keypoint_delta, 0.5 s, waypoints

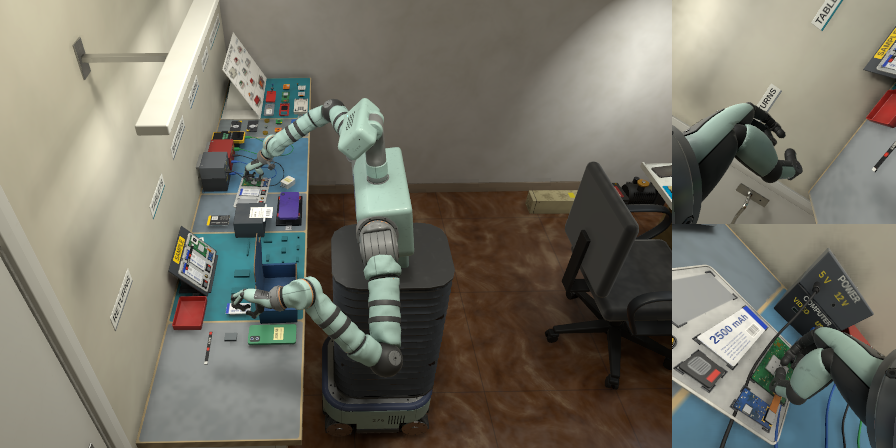R -349 1440 1896, 0 100 -1, -100 0 9, 0, tips 15 29 90, 16 48 91, 5 36 62. L -258 1180 975, -56 83 -6, 83 54 -16, 12, tips 15 -22 90, 14 -56 92, 6 -37 62. Base. Camera 1450, 0 66 75, 100 0 0

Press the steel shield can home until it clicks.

R501515498504500501495500502t500500501i500502501m500500500 L501500499496498501503503499t500500500i500501500m500500499 B500500500
